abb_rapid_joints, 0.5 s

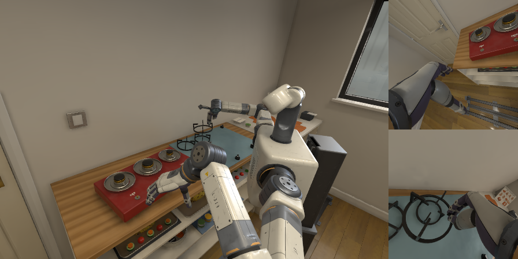R joints 79 97 -73 114 50 -96 91, 406 -606 189, 4 -11 -99, 22 -97 11, 0, tips 16 40 123, 24 54 126, 6 53 125, -11 43 56, -22 42 50. L joints 104 82 -69 136 87 -91 53, 400 300 292, 0 0 -100, -100 0 0, 96, tips 15 12 123, 21 -106 124, 4 -106 125, -13 -107 122, -28 -104 102. Torso joints 693. Base. Camera 255 729 754, 18 -89 -42, -97 -22 6
T_ROB_R: MoveAbsJ [78.8,96.7,-73.0,114.1,49.8,-96.2,91.0], vmax, fine, tool0;
T_ROB_R: g_MoveTo 0.0;
T_ROB_R: Set_thumb [15.6,40.1,123.2];
T_ROB_R: Set_index [24.1,54.0,125.7];
T_ROB_R: Set_middle [6.1,53.4,124.8];
T_ROB_R: Set_ring [-10.5,43.3,55.5];
T_ROB_R: Set_little [-22.0,41.8,50.5];
T_ROB_L: MoveAbsJ [104.4,82.0,-69.0,135.6,86.8,-91.3,53.1], vmax, fine, tool0;
T_ROB_L: g_MoveTo 96.0;
T_ROB_L: Set_thumb [15.1,12.0,123.1];
T_ROB_L: Set_index [21.1,-105.7,124.2];
T_ROB_L: Set_middle [4.0,-106.2,125.3];
T_ROB_L: Set_ring [-12.5,-106.9,121.5];
T_ROB_L: Set_little [-28.1,-104.4,102.2];
Set_torso [692.9];
Set_base [0.0,0.0,0.0];

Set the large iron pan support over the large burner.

T_ROB_R: MoveAbsJ [82.0,80.0,-73.8,118.9,49.8,-111.2,104.1], vmax, fine, tool0;
T_ROB_R: Set_thumb [24.8,90.9,81.4];
T_ROB_R: Set_index [15.4,22.4,106.2];
T_ROB_R: Set_middle [3.6,24.9,104.5];
T_ROB_R: Set_ring [-10.8,43.7,55.3];
T_ROB_R: Set_little [-21.5,41.8,50.4];
T_ROB_L: MoveAbsJ [102.7,82.2,-67.4,135.7,86.6,-91.2,53.0], vmax, fine, tool0;
Set_torso [694.0];
Set_base [0.1,0.1,0.0];
